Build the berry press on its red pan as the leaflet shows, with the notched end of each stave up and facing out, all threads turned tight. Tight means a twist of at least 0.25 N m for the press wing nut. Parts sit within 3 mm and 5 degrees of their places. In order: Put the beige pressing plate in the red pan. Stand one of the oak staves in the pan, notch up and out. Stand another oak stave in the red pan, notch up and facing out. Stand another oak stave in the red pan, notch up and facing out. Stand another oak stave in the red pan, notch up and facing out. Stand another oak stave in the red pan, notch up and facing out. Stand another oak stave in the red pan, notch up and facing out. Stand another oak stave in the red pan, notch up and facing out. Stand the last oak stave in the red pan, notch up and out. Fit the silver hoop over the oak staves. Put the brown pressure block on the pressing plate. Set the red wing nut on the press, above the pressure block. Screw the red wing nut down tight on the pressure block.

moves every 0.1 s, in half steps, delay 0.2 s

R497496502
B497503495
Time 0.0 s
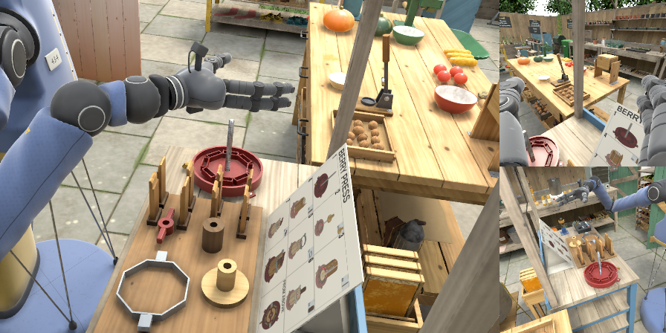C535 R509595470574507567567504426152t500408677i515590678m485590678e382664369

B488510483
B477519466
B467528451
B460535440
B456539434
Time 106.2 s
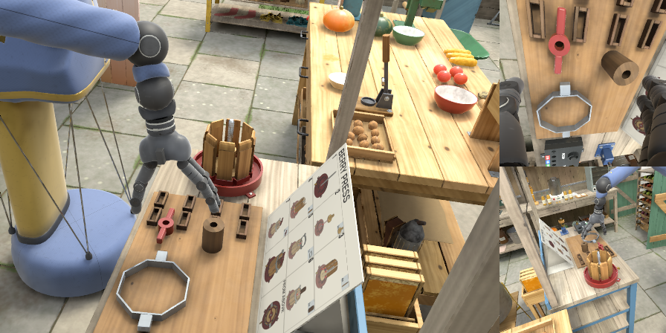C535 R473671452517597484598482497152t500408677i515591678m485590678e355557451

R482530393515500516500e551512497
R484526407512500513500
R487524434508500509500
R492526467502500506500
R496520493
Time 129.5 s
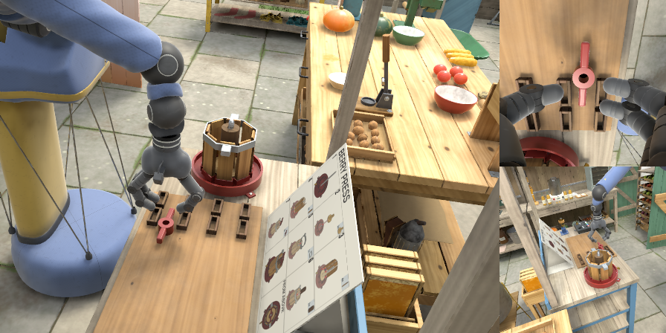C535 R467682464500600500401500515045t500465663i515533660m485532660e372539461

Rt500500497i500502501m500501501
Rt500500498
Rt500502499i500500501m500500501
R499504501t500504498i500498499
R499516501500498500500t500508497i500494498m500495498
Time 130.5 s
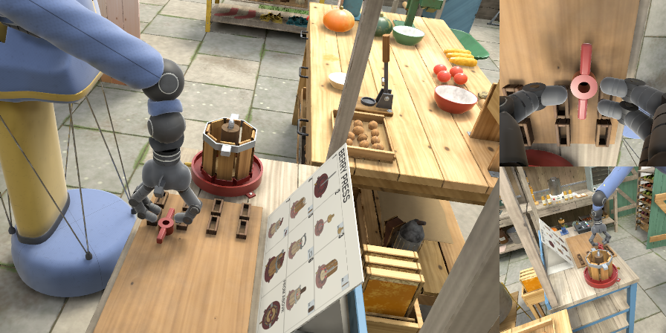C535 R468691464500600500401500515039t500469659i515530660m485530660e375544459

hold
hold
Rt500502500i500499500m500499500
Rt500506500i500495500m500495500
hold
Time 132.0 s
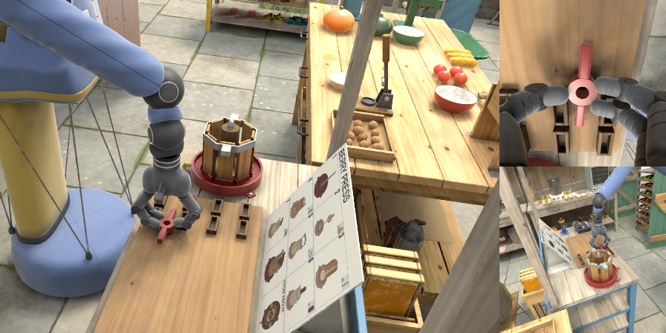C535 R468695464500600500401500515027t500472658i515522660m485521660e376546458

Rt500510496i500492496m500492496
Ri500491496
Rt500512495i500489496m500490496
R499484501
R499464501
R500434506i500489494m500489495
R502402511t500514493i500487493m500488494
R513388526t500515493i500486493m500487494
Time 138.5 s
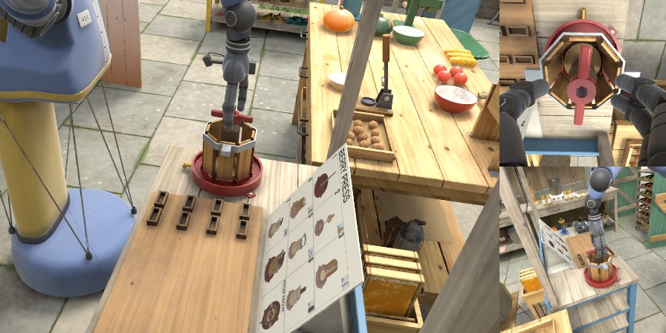C535 R502650530500600500515500599094t500440677i515557677m485555677e410535476

R485498516
R479496527e498510491
R474498537e499508493
R469500544
R468498555
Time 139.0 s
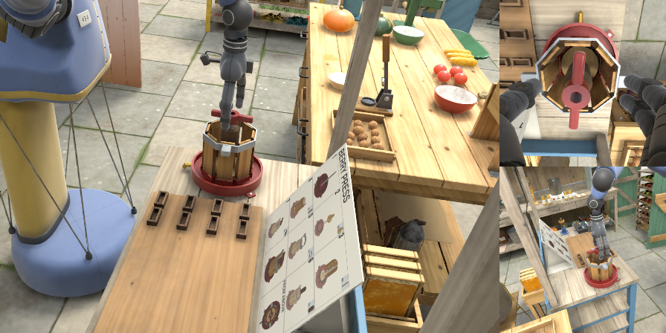C535 R500650533500600500515500599109t500433676i515565678m485565678e410535476

R476496567
R490498576
R514498576
R539498567e556494539
R561498545t500502500e556504533
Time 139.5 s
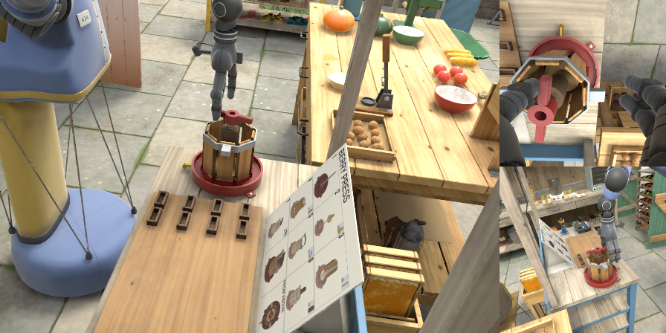C535 R494651547500600499515501599111t500431676i515565678m485565678e413532480

R571498520
R571498490t500502501
R563496465501500499500
R543498443
R521498430
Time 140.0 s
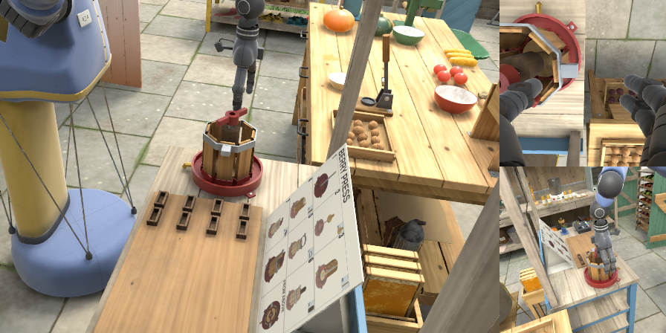C535 R510651556499600499515501599109t500433676i515565678m485565678e427530491

R493498426
R468498434e456520453
R443498451t500498499e449522449
R428498473
R422498502t500497499
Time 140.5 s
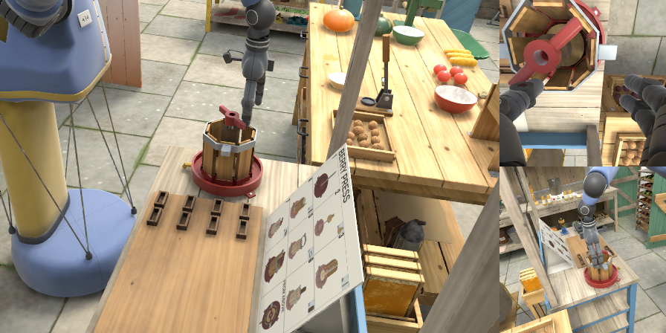C535 R513652539500600500515500599108t500435677i515565678m485565678e421533484

R429498528
R443500553
R463500570
R491500577e537492526
R518498575e550492536
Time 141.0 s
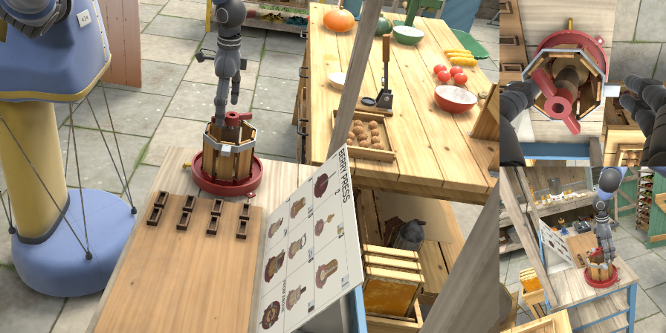C535 R496652540501600500515500599111t500431676i515565678m485565678e411534477

R543498563t500502501e557492543
R560498543t500503501e556496542
R570496515e546504531
R571498490
R562498461t500502500
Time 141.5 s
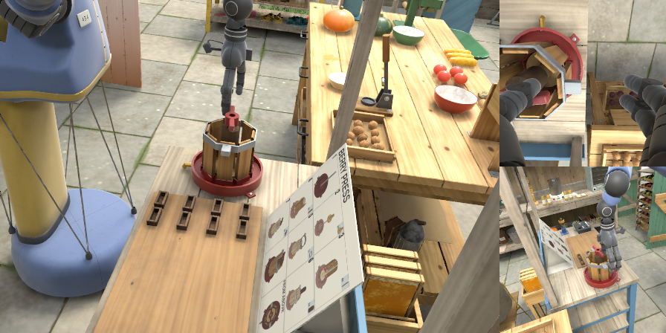C535 R502652557500600499515501599111t500432677i515565678m485565678e423530488

R544498442t500501500
R517498429
R490498426t500499500
R463498437t500498499e455518452
R442498453e448520447
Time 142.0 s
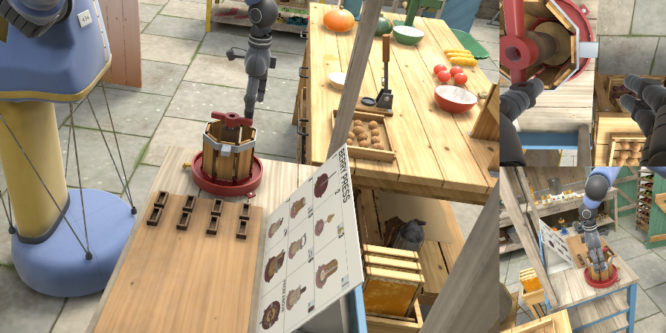C535 R516653546499600500515500599107t500435677i515565678m485565678e426532489

R428498476t500497499
R423498504t500497500
R429498531
R443500556
R469500570
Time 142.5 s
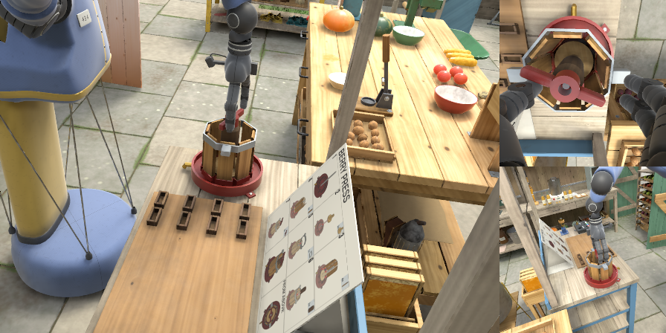C535 R502653536501600500514500599110t500433676i515565678m485565678e412535478

R494500578e537494526
R521498575t500502500e552494537
R544498562e557494543
R564496539t500503500e556496542
R573498516t500503501e548504533
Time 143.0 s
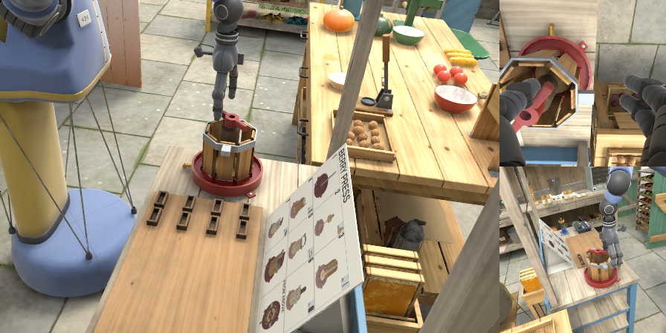C535 R496654552500600499515501599112t500430676i515565678m485565678e418532483

R572498484e534508518
R558498459e517512501
R538498440e498514486
R516498427e480516472
R486498427
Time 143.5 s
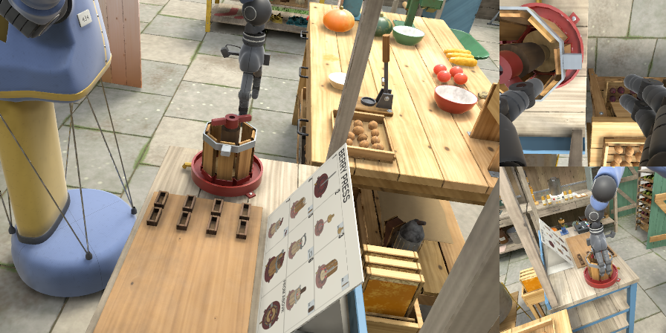C535 R514654553499600500515500599108t500435677i515565678m485565678e429531492

R461498435t500498499
R440498457
R426498480t500497499
R424498508
R430498533e473510479
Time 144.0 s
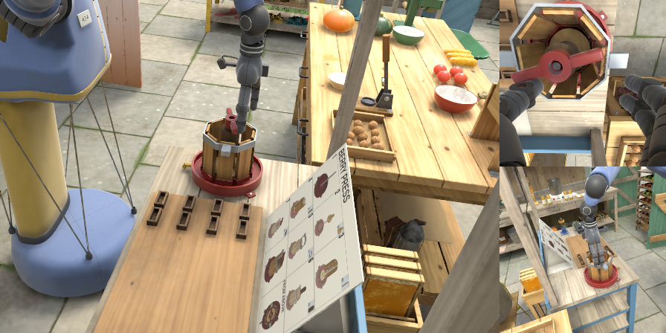C535 R509654536500600500515500599108t500434677i515565678m485565678e418534482

R447498558t500499500
R469500573
R498500576
R524498575t500502500
R547498559t500502501
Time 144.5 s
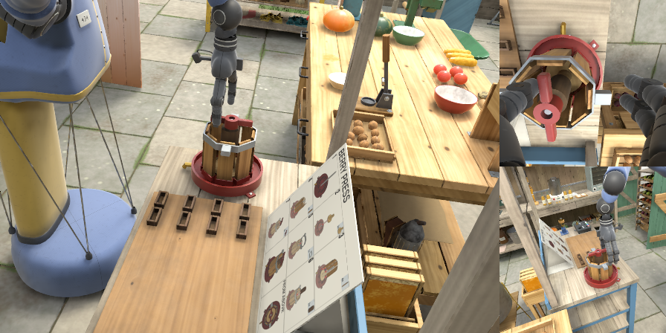C535 R494654545501600500515500599112t500431676i515565678m485565678e413533479

R564498539t500503501e556504536
R572498508
R571498480
R556498455t500502500
R539498439t500501500
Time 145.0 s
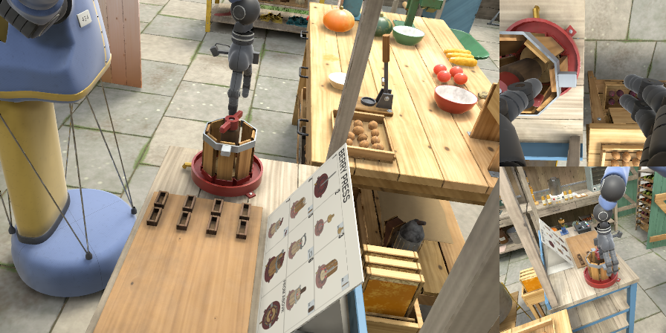C535 R507655557499600499515501599110t500433677i515565678m485565678e427530491

R514498434
R494498439t500499499
R479498452t500498499e472516466
R472498463
R472498477t500497500
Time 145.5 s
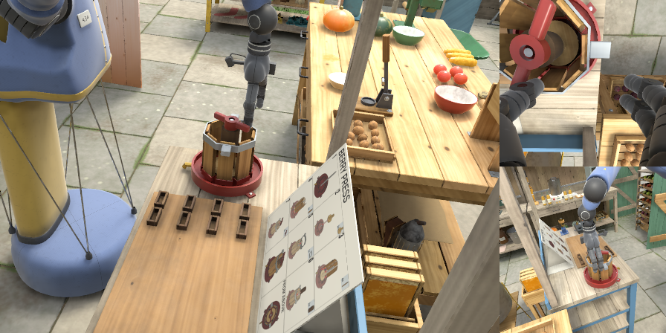C535 R516655542500600500515500599107t500436677i515565678m485565678e425532488

R473496484
R475496493t500497500
R478498496
R479498497
R482496498
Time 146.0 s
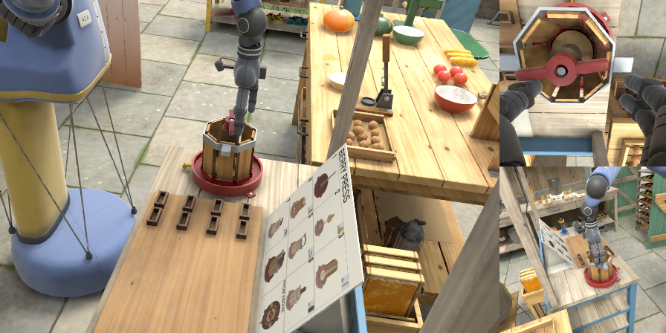C535 R509655535500600500514500599110t500433676i515565678m485565678e418534482

R484496500
R487498503
R490498504t500500501
Rt500501500
R496498501t500501500
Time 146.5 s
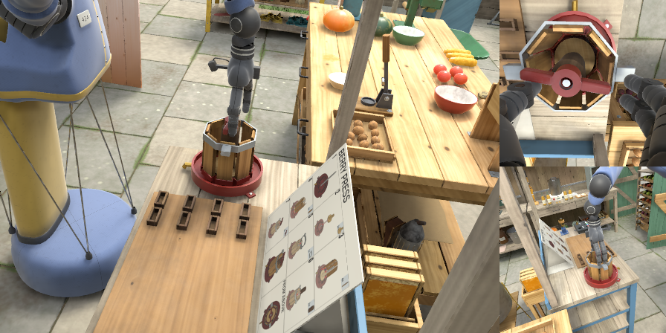C535 R505655534500600500514500599111t500432676i515565678m485565678e415534480

hold
hold
R494498502
R490496504
R489496502
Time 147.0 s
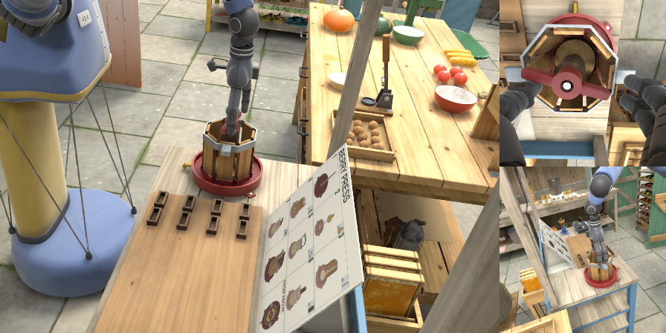C535 R505655534500600500514500599110t500433677i515565678m485565678e415534480

R490496504
hold
hold
hold
hold
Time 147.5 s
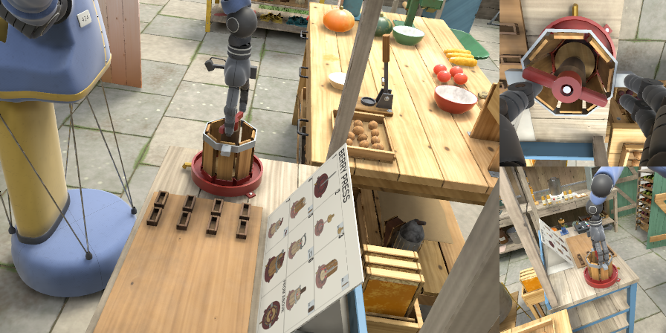C535 R503655535500600500514500599110t500433677i515565678m485565678e414534479

R490498504
R484498506
R481496506
R483496507
R484496506
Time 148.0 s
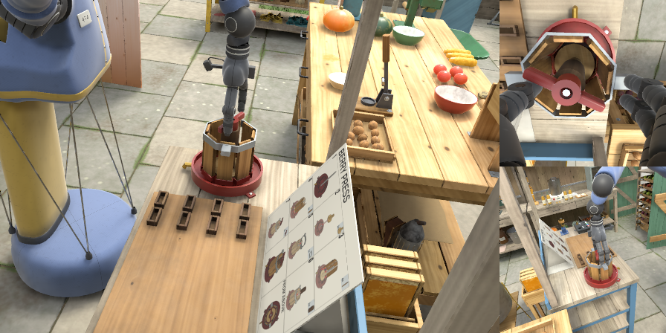C535 R502655535500600500514500599110t500433677i515565678m485565678e413534479

R484496506
Rt500501500
hold
hold
R499498501
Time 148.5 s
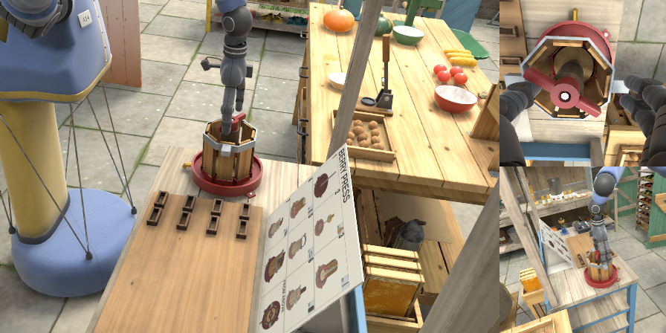C535 R501655535501600500512500599111t500432677i515565678m485565678e412534478

R506494498t500502500
R509478498e507502502
R507458499
R500436503499504499500
R490420506498502494500t500499500
R471410510494500484500
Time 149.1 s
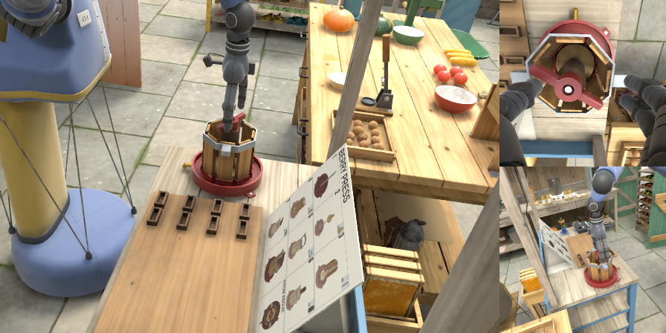C535 R502651534500600500514500599109t500434677i515565678m485565678e412533479

R454408514490500474500e417484472
R448416517490500471500
R450432515492500473500
R465452515493500480500e438486491
R478468511495500486500e450474507
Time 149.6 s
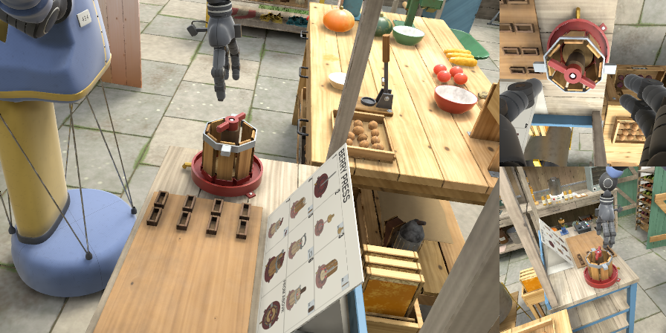C535 R495629537517598495515503599110t500433677i515565678m485565678e394526475

R491482508e471482507
hold
hold
hold
hold
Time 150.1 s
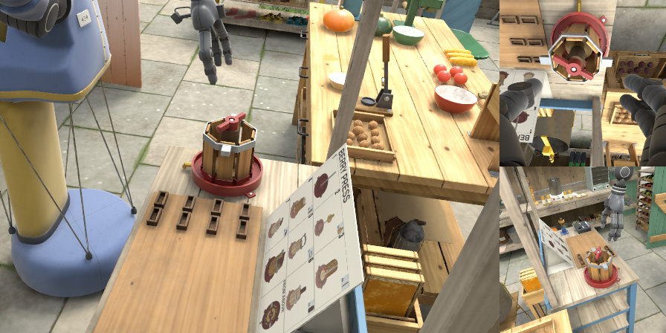C535 R490622538528596491515505599110t500433677i515565678m485565678e384522476

R496496504
R496496504
R496496504
hold
hold
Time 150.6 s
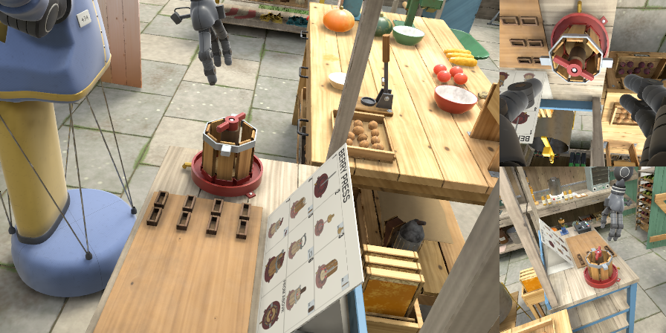C535 R490622538528596491515504599110t500433677i515565678m485565678e384522476

hold
hold
hold
hold
hold
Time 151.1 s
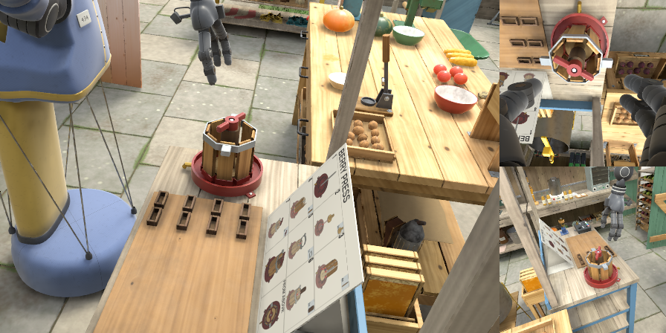C535 R490622538528596491515504599110t500433677i515565678m485565678e383522476

hold
hold
hold
hold
hold
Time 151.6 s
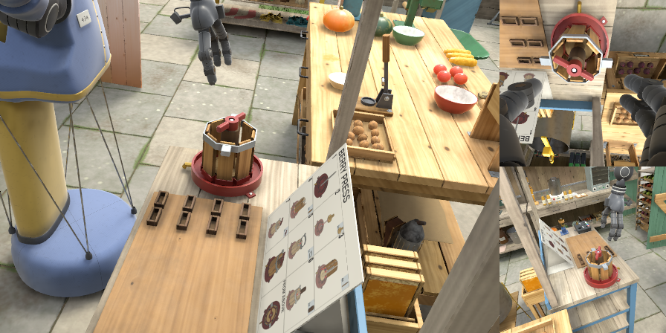C535 R490622538528596491515504599110t500433677i515565678m485565678e383522476

done
